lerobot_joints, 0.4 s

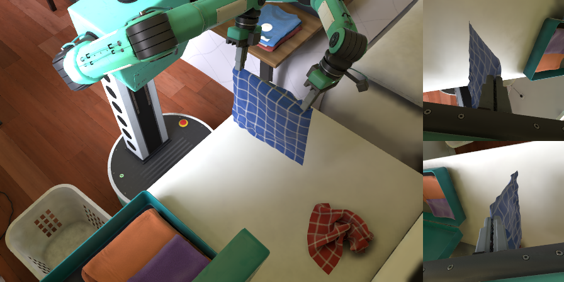R joints 128 -9 -102 95 -60 98 -87, 412 100 1095, 17 -43 -89, 0 90 -44, 2. L joints 98 30 -81 74 118 -92 -134, 657 103 1096, -18 -42 -89, -1 -90 43, 2. Torso joints 584. Base. Camera 1048 -603 2059, -43 38 -82, 73 69 -7
{"right_j1.pos": 128.4, "right_j2.pos": -8.8, "right_j3.pos": -101.6, "right_j4.pos": 95.4, "right_j5.pos": -60.4, "right_j6.pos": 98.3, "right_j7.pos": -87.5, "right_grip.pos": 2, "left_j1.pos": 97.6, "left_j2.pos": 29.7, "left_j3.pos": -81.1, "left_j4.pos": 74.5, "left_j5.pos": 118.1, "left_j6.pos": -92.4, "left_j7.pos": -133.5, "left_grip.pos": 2, "t1.pos": 583.7, "forward.pos": 0.0, "left.pos": 0.0, "turn_left.pos": 0.0}

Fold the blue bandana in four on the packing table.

{"right_j1.pos": 126.4, "right_j2.pos": -13.6, "right_j3.pos": -100.8, "right_j4.pos": 90.8, "right_j5.pos": -61.3, "right_j6.pos": 95.6, "right_j7.pos": -85.9, "right_grip.pos": 0, "left_j1.pos": 97.2, "left_j2.pos": 33.1, "left_j3.pos": -82.4, "left_j4.pos": 74.9, "left_j5.pos": 116.0, "left_j6.pos": -95.0, "left_j7.pos": -136.3, "left_grip.pos": 0, "t1.pos": 584.5, "forward.pos": 0.0, "left.pos": -0.1, "turn_left.pos": 0.0}
